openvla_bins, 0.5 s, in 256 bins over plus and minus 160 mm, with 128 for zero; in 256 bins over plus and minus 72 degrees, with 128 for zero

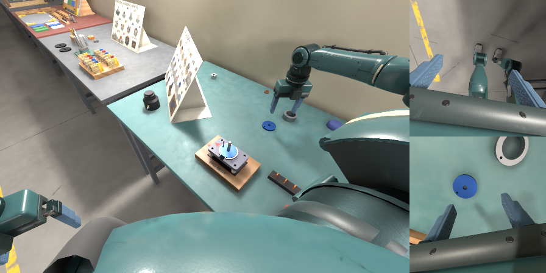R 313 -106 669, 1 68 73, 100 -1 -1, 76. L -318 196 324, 0 67 74, 87 -37 34, 110. Base. Head -30 48. Camera 526, 0 -67 -74

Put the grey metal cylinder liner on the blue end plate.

181 119 181 127 129 129 175 128 128 128 128 128 128 255 128 128 128 128 128
